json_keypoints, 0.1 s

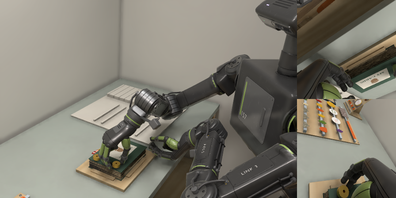R 494 -73 915, 1 4 -100, 97 25 2, 25, tips 13 27 125, 24 68 125, 6 64 125, -10 41 57, -22 40 52. L 359 -142 938, 82 -57 0, 6 10 99, 14, tips 15 -32 124, 24 -61 125, 6 -61 125, -10 -40 66, -22 -40 59. Base. Camera 567 738 1528, -18 -89 -42, -98 17 7
{"right": {"points": [492.9, -78.4, 1035.4, 472.0, -78.9, 915.1, 515.1, -67.8, 915.8], "thumb": [13.2, 26.6, 124.6], "index": [23.7, 67.9, 124.9], "middle": [5.9, 64.4, 124.7], "ring": [-9.7, 40.9, 57.3], "little": [-22.2, 40.4, 52.0]}, "left": {"points": [260.2, -73.9, 938.0, 360.2, -140.1, 955.3, 358.1, -143.4, 921.4], "thumb": [14.9, -32.0, 124.4], "index": [23.8, -61.3, 125.3], "middle": [6.1, -60.9, 125.0], "ring": [-9.7, -40.3, 65.6], "little": [-21.7, -39.5, 59.3]}, "base": [0.0, 0.0, 0.000]}

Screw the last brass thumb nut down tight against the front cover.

{"right": {"points": [492.7, -80.1, 1035.2, 477.8, -89.6, 914.5, 509.7, -60.5, 916.0], "thumb": [14.1, 27.3, 124.4], "index": [23.7, 66.3, 125.0], "middle": [5.9, 65.0, 124.7], "ring": [-9.9, 41.5, 56.7], "little": [-21.3, 40.7, 51.4]}, "left": {"points": [259.8, -74.9, 938.0, 359.9, -141.1, 955.5, 357.7, -144.4, 921.3], "thumb": [14.9, -32.1, 124.4], "index": [23.9, -61.4, 124.9], "middle": [6.0, -61.4, 124.4], "ring": [-9.7, -40.3, 65.7], "little": [-21.6, -39.5, 59.5]}}
